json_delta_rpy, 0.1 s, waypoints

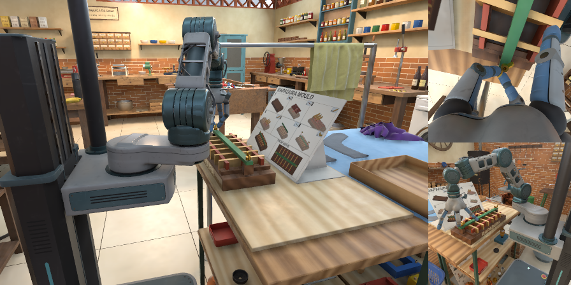R 393 353 903, 2 -1 -100, -89 46 -2, 0, tips 0 -9 157, 109 0 150, 0 9 158, -98 0 156. Base. Camera 123 -736 1187, 22 92 -31, 97 -23 -1

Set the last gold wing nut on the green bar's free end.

{"arm": {"position": {"x": 0.0, "y": -0.2, "z": -0.2}, "rotation": {"roll": 0.2, "pitch": -0.2, "yaw": 0.0}, "grip": 0.01, "thumb": {"thumb_x": 0.0, "thumb_y": -2.1, "thumb_z": 0.1}, "index": {"index_x": 0.0, "index_y": 0.0, "index_z": -0.7}, "middle": {"middle_x": 0.0, "middle_y": 2.1, "middle_z": 0.0}, "ring": {"ring_x": 0.1, "ring_y": 0.0, "ring_z": 0.1}}}
